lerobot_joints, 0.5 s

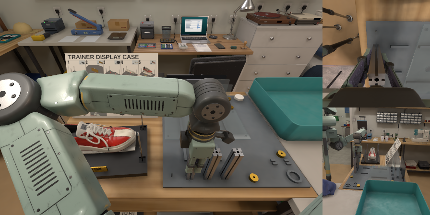R joints -20 109 71 139 63 87 -3, 393 -239 99, 0 0 -100, 88 -48 0, 24. Torso joints 618. Base. Head -29 41. Camera 230 -40 535, 66 -36 -66, -48 -88 0
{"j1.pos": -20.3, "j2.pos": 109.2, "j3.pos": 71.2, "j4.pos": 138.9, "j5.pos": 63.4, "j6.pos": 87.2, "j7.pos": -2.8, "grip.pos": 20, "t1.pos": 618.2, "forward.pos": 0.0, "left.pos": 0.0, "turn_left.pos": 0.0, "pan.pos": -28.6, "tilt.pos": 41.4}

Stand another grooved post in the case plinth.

{"j1.pos": -21.4, "j2.pos": 113.0, "j3.pos": 59.8, "j4.pos": 131.6, "j5.pos": 52.9, "j6.pos": 94.8, "j7.pos": 0.3, "grip.pos": 10, "t1.pos": 618.2, "forward.pos": 0.1, "left.pos": -0.2, "turn_left.pos": 0.0, "pan.pos": -28.6, "tilt.pos": 41.4}
